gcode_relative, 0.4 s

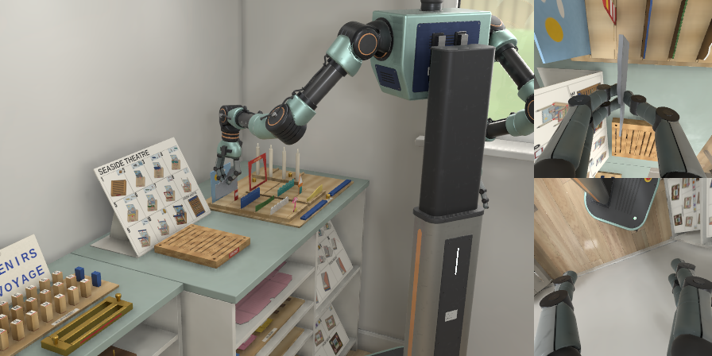R 95 -254 70, 0 0 -100, 94 34 0, 126, tips 0 -75 146, 12 74 147, -12 74 147. L 444 514 137, 4 8 -100, -80 -60 -8, 0, tips 0 7 144, 12 -7 146, -12 -7 146. Base. Camera -1586 1287 882, 86 -39 -32, -41 -91 0

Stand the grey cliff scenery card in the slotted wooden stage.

T1 G91 G1 X0.1 Y0.6 Z0.1
T2 G91 G1 X0.1 Y0.6 Z-0.4
T2 M100 (thumb) 0.0 0.5 1.0
T2 M100 (index) 0.0 0.0 -1.2
T2 M100 (middle) 0.0 0.0 -1.2
M100 (base) 14.5 14.0 8.2
